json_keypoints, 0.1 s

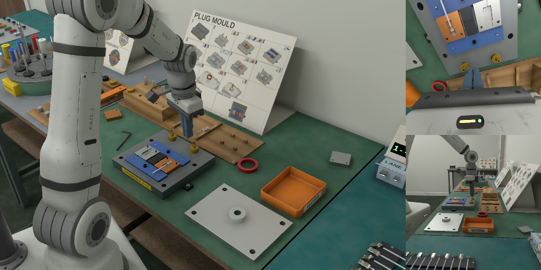R 444 228 80, 4 0 -100, -4 100 0, 2. Camera -23 -626 729, 43 71 -56, 84 -54 -4
{"arm": {"points": [439.3, 228.7, 200.0, 444.1, 217.6, 80.1, 443.3, 239.4, 80.0]}}

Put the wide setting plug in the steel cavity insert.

{"arm": {"points": [374.5, 237.7, 201.5, 384.2, 228.5, 81.9, 381.9, 248.3, 81.8]}}
